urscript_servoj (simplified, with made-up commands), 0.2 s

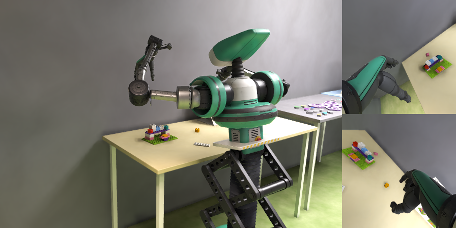R joints 74 69 -45 128 72 -81 37, 473 -207 1018, 1 0 -100, 96 28 1, 44, tips 15 7 120, 15 88 122, 6 44 74, -10 40 66, -21 39 60. L joints 98 60 -45 110 76 -105 41, 489 263 1164, 0 0 -100, -100 0 0, 96, tips 15 12 123, 21 -106 124, 4 -106 125, -13 -107 122, -28 -104 102. Torso joints 202. Base. Camera -1095 1210 1428, 79 -56 -25, -57 -82 2
right: servoj([1.2957, 1.2107, -0.7927, 2.2303, 1.2566, -1.4195, 0.6477])
right: rq_move(137)
right: set_thumb([0.015, 0.007, 0.120])
right: set_index([0.015, 0.088, 0.122])
right: set_middle([0.006, 0.044, 0.074])
right: set_ring([-0.010, 0.040, 0.066])
right: set_little([-0.021, 0.039, 0.060])
left: servoj([1.7100, 1.0473, -0.7817, 1.9236, 1.3218, -1.8404, 0.7094])
left: rq_move(0)
left: set_thumb([0.015, 0.012, 0.123])
left: set_index([0.021, -0.106, 0.124])
left: set_middle([0.004, -0.106, 0.125])
left: set_ring([-0.013, -0.107, 0.122])
left: set_little([-0.028, -0.104, 0.102])
set_torso([0.202])
set_base([0.000, 0.000, 0.0000])

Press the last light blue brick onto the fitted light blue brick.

right: servoj([1.2264, 1.4548, -0.7202, 2.2618, 1.3948, -1.3057, 0.5649])
right: rq_move(138)
right: set_thumb([0.016, 0.007, 0.120])
right: set_middle([0.006, 0.044, 0.073])
left: servoj([1.7105, 1.0477, -0.7817, 1.9249, 1.3214, -1.8412, 0.7096])
set_base([0.000, 0.000, -0.0001])
